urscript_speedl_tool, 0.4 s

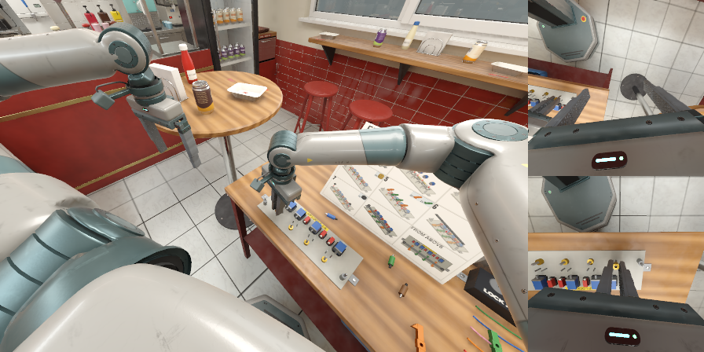R 46 523 319, 0 100 0, -54 0 84, 14. L -252 345 392, 0 100 0, -88 0 48, 128. Base. Camera 575, 0 75 67, 100 0 0

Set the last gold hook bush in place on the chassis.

speedl(in_tool([0.001, 0.001, 0.026, 0.00, 0.00, 0.00]), a=5) # right
rq_move(255) # right
speedl(in_tool([0.000, 0.000, 0.000, 0.00, 0.00, 0.00]), a=5) # left
rq_move(0) # left
set_base([0.000, 0.000, 0.000])
